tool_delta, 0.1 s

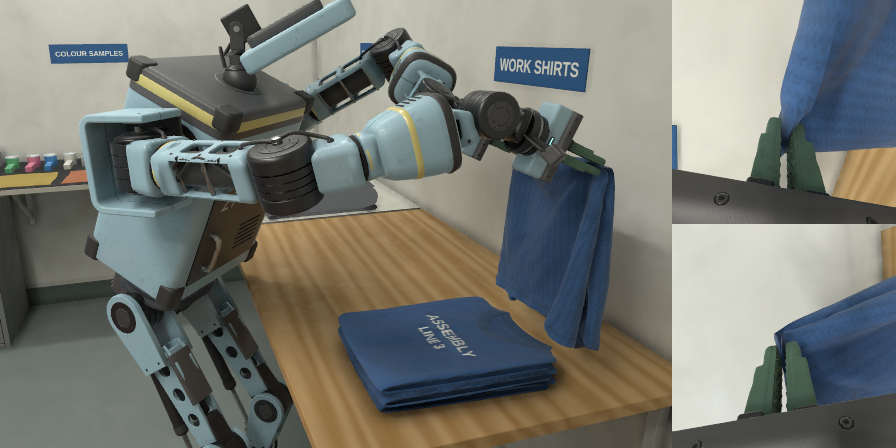R 407 197 917, 88 41 22, -40 91 -10, 6. L 352 206 1127, 88 43 21, -42 90 -9, 7. Base. Camera 588, 0 30 95, 100 1 0

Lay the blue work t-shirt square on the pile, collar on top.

R500507501501500500499 L501508502501500500498 B500500500
